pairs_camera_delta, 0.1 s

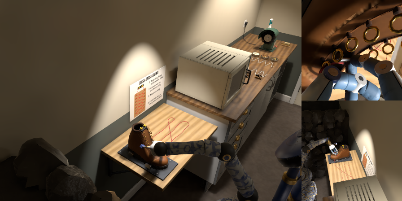R 31 291 1617, -9 16 98, 61 -77 18, 11, tips 0 28 102, 3 4 146, -6 3 146. Base. Camera 2038, 5 -84 -54

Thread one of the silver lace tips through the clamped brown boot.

position x=+0 y=+1 z=+1 rotation rx=-0.1 ry=+0.0 rz=-0.1 grip=+4 thumb thumb_x=+0 thumb_y=+0 thumb_z=+0 index index_x=+9 index_y=+0 index_z=+0 middle middle_x=+2 middle_y=+0 middle_z=-1 | base forward=+0 left=+0 turn_left=+0.0
